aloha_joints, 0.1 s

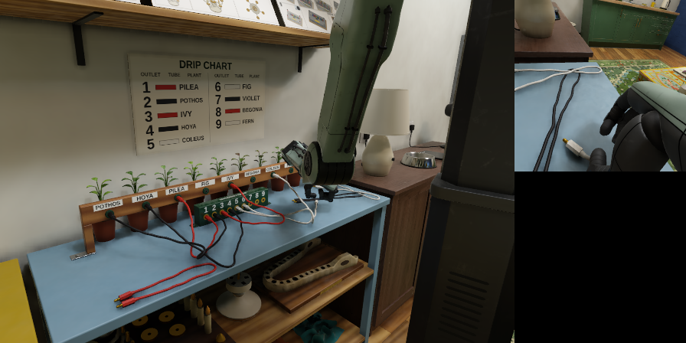R joints 47 15 72 -41 -72 111, 378 -514 819, 25 -32 -91, -79 -61 -1, 11, tips 22 35 129, 23 78 131, 8 53 90, -13 48 80. Torso joints 744. Base. Camera -109 573 1263, 56 -78 -28, -81 -59 1
[0.822, 0.263, 1.258, -0.715, -1.262, 1.936, 0.10, 0.022, 0.035, 0.129, 0.023, 0.078, 0.131, 0.008, 0.053, 0.090, -0.013, 0.048, 0.080, 0.744, 0.000, 0.000, 0.000]

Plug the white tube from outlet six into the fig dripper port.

[0.825, 0.330, 1.115, -0.731, -1.202, 1.986, 0.10, 0.022, 0.035, 0.129, 0.023, 0.078, 0.131, 0.008, 0.053, 0.090, -0.013, 0.048, 0.079, 0.744, 0.000, 0.000, 0.000]
